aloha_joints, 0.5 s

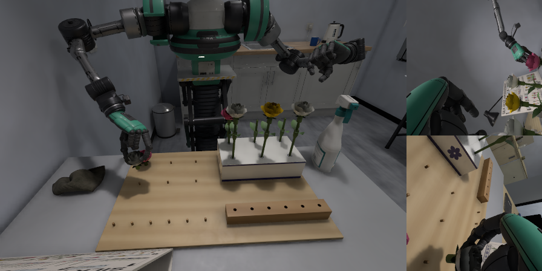R joints 71 75 -92 105 94 -27 -59, 491 -273 911, 41 -12 -91, 30 95 0, 42, tips 14 18 124, 24 75 126, 5 75 125, -10 40 58, -21 41 52. L joints -10 45 28 110 129 -71 -113, 422 292 1108, 73 -52 -45, 24 81 -53, 10, tips 15 -29 124, 15 -65 125, 6 -43 74, -10 -40 66, -22 -39 59. Torso joints 331. Base. Camera 961 -97 1272, -84 6 -54, 9 100 -3
[-0.180, 0.779, 0.485, 1.923, 2.254, -1.238, -1.969, 0.11, 0.015, -0.029, 0.124, 0.015, -0.065, 0.125, 0.006, -0.043, 0.074, -0.010, -0.040, 0.066, -0.022, -0.039, 0.059, 1.242, 1.302, -1.608, 1.839, 1.633, -0.472, -1.034, 0.44, 0.014, 0.018, 0.124, 0.024, 0.075, 0.126, 0.005, 0.075, 0.125, -0.010, 0.040, 0.058, -0.021, 0.041, 0.052, 0.331, 0.000, 0.000, 0.000]

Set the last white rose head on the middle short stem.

[-0.180, 0.778, 0.486, 1.924, 2.253, -1.238, -1.969, 0.10, 0.015, -0.029, 0.124, 0.015, -0.065, 0.125, 0.006, -0.043, 0.074, -0.010, -0.040, 0.066, -0.021, -0.040, 0.058, 1.327, 1.307, -1.528, 2.087, 1.548, -0.646, -0.886, 0.28, 0.017, 0.049, 0.116, 0.022, 0.058, 0.122, 0.006, 0.060, 0.120, -0.010, 0.041, 0.056, -0.021, 0.042, 0.051, 0.331, 0.000, 0.000, 0.000]
